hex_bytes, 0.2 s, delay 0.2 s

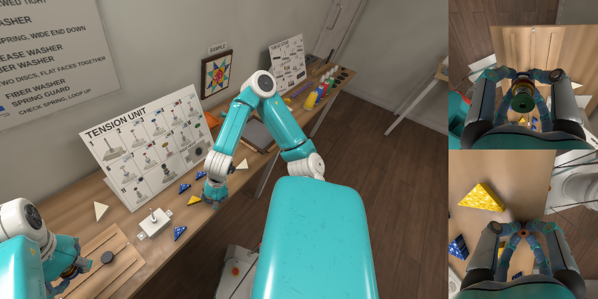R 31 665 364, 0 100 0, 11 0 -99, 16, tips 0 -15 122, 15 0 122, 0 15 123, -15 0 122. L -280 528 107, 0 100 -2, -100 0 -5, 33, tips 0 23 123, 23 0 122, 0 -24 122, -23 0 123. Camera 676, 8 73 68, 99 -10 0

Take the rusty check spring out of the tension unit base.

7F880A7FC800800800CF08007DF8058328008068008248057DB800806800800800800800800DB380080080080080080080080D7F38018007F3
